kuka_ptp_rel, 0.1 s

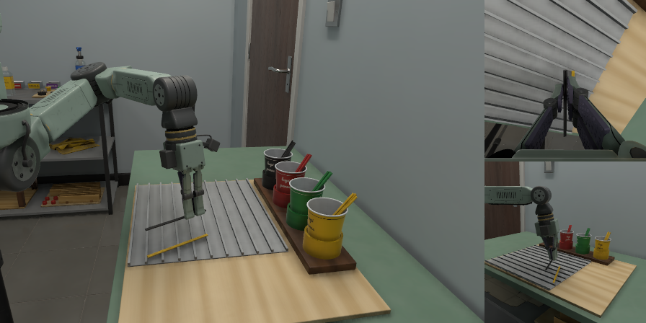R joints -73 104 73 132 70 81 -86, 590 -18 80, 12 -17 -98, 40 -89 20, 6. Torso joints 516. Base. Camera 539 -736 455, 20 92 -35, 98 -20 4

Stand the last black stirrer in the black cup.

PTP_REL {A1 -0.51, A2 0.95, A3 -0.53, A4 -1.47, A5 1.93, A6 0.21, A7 1.45}
GRIP(8.0)
